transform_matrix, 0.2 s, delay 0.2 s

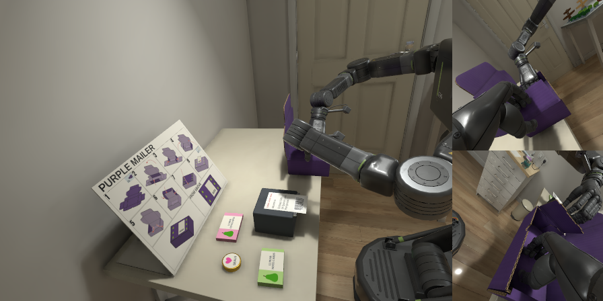R 454 -48 837, 13 1 -99, 2 100 1, 33, tips 14 22 124, 21 69 124, 4 72 125, -12 73 121, -27 74 109. L 473 114 925, 1 -34 -94, -3 94 -34, 35, tips 15 -22 124, 21 -72 125, 4 -72 124, -12 -73 122, -28 -74 109. Base. Camera 409 942 1382, 37 -81 -45, -93 -34 -14
right matrix: -0.991 0.016 0.132 0.454 0.018 1.000 0.009 -0.048 -0.132 0.012 -0.991 0.837; gripper: 0.033; thumb: 0.014 0.022 0.124; index: 0.021 0.069 0.124; middle: 0.004 0.072 0.125; ring: -0.012 0.073 0.121; little: -0.027 0.074 0.109
left matrix: -1.000 -0.027 0.008 0.473 -0.028 0.939 -0.344 0.114 0.002 -0.344 -0.939 0.925; gripper: 0.035; thumb: 0.015 -0.022 0.124; index: 0.021 -0.072 0.125; middle: 0.004 -0.072 0.124; ring: -0.012 -0.073 0.122; little: -0.028 -0.074 0.109
base: 0.000 0.000 0.000

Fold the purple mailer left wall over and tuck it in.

right matrix: -0.992 0.016 0.127 0.453 0.016 1.000 -0.004 -0.051 -0.127 -0.002 -0.992 0.823; gripper: 0.032; thumb: 0.015 0.024 0.124; index: 0.021 0.070 0.125
left matrix: -1.000 -0.027 0.008 0.474 -0.028 0.938 -0.344 0.103 0.002 -0.345 -0.939 0.900; gripper: 0.048; thumb: 0.015 -0.017 0.124; index: 0.021 -0.078 0.126; middle: 0.003 -0.084 0.126; ring: -0.012 -0.078 0.122; little: -0.027 -0.079 0.109
